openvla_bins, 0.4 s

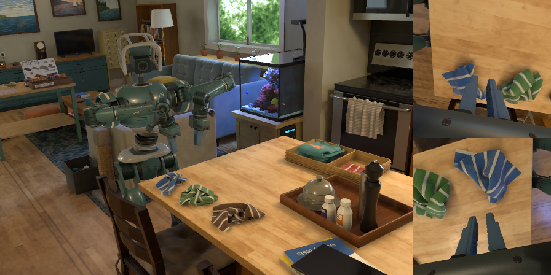R -146 51 1837, 19 89 42, -57 -25 78, 15. L -40 25 1905, -7 97 25, 56 25 -79, 15. Base. Camera 843, -5 -94 -33

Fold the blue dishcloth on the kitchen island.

128 128 128 128 128 128 34 128 128 128 128 128 128 35 136 107 132
